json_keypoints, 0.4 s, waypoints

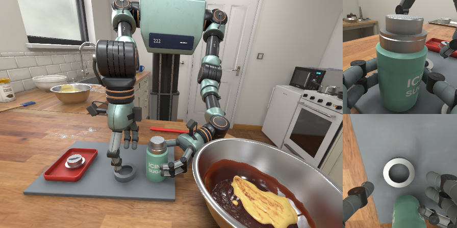R 646 -175 991, -1 0 -100, -98 22 1, 71, tips 0 -45 146, 12 43 146, -12 43 146. L 651 -86 967, 45 -87 -17, -89 -46 0, 51, tips 0 35 145, 12 -33 146, -12 -33 146. Base. Camera 990 -114 1249, -91 15 -38, 13 99 6
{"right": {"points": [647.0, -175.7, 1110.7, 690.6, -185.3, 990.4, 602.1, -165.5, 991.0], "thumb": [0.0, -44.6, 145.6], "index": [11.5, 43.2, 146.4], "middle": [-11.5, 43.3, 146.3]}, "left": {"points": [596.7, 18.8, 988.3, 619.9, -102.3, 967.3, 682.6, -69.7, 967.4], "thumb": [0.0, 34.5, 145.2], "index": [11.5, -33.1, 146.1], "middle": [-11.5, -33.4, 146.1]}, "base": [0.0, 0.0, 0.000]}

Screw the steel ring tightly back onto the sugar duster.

{"right": {"points": [647.3, -176.9, 1082.2, 691.9, -186.9, 962.3, 602.8, -166.8, 962.2], "thumb": [0.0, -44.9, 145.6], "index": [11.5, 42.9, 146.4], "middle": [-11.5, 43.7, 146.3]}, "left": {"points": [596.6, 19.0, 988.5, 626.2, -98.8, 967.7, 676.0, -72.9, 967.7], "thumb": [0.0, 1.2, 134.0], "index": [11.5, -5.5, 137.3], "middle": [-11.5, -5.8, 137.3]}, "base": [0.0, 0.2, 0.000]}
